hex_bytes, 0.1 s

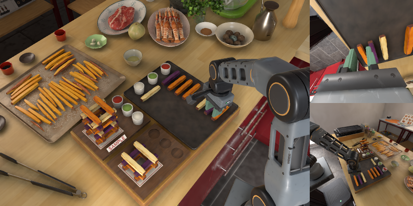R 202 823 638, -1 100 -1, -54 0 84, 26. Camera 930, 0 78 63, 100 1 0

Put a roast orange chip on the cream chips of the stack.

7667F98378087FE73FB80
